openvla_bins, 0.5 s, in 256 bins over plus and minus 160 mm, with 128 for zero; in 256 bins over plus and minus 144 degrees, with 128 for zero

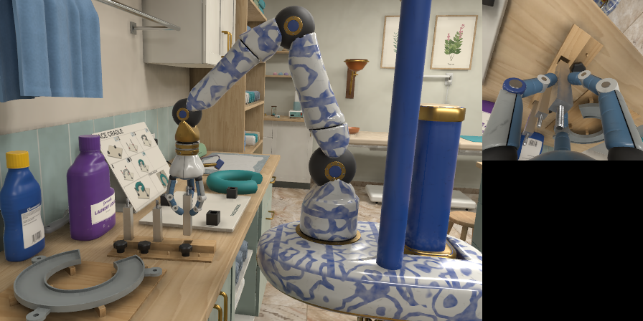R -141 128 1038, -3 98 20, -7 20 -98, 19, tips 0 -18 145, 16 8 146, -15 7 146. Base. Camera 452, 2 -98 -20

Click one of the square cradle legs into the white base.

147 96 195 128 129 128 7 128 128 128 128 128 128 128 128 128 128 128 128
